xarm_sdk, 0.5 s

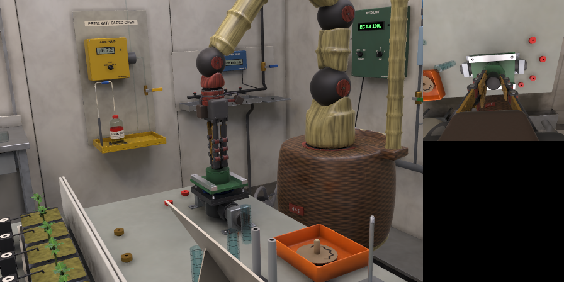R 448 -85 179, -1 0 -100, -21 -98 0, 32. Camera 1183 867 513, -59 -78 -23, -79 61 -5
arm.set_servo_cartesian([447.7, -84.8, 178.8, 180.0, 0.4, -12.1])
arm.set_gripper_position(205)

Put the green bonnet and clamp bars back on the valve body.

arm.set_servo_cartesian([447.4, -84.1, 166.3, 180.0, 0.4, -12.0])
arm.set_gripper_position(143)
